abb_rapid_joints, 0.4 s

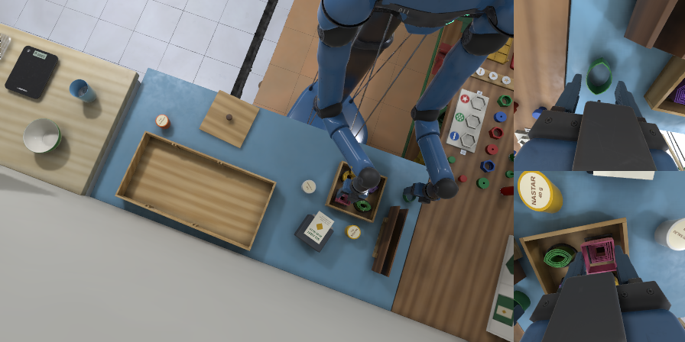R joints -25 16 96 -10 -101 39, 540 -49 78, 25 -8 -97, -30 -95 0, 52. L joints 5 13 98 0 -110 -17, 506 251 53, 1 0 -100, -22 -98 0, 61. Torso joints 731. Base. Camera 647 -421 1371, -15 -1 -99, -6 100 0
T_ROB_R: MoveAbsJ [-24.5,16.3,96.0,-10.4,-100.9,38.9], vmax, fine, tool0;
T_ROB_R: g_MoveTo 51.5;
T_ROB_L: MoveAbsJ [4.7,12.7,97.9,0.0,-110.2,-17.3], vmax, fine, tool0;
T_ROB_L: g_MoveTo 61.3;
Set_torso [731.0];
Set_base [0.0,0.0,0.0];

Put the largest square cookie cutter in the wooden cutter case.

T_ROB_R: MoveAbsJ [-24.6,15.8,95.2,-10.3,-99.6,39.2], vmax, fine, tool0;
T_ROB_R: g_MoveTo 41.6;
T_ROB_L: MoveAbsJ [4.7,12.5,96.8,0.0,-109.2,-17.1], vmax, fine, tool0;
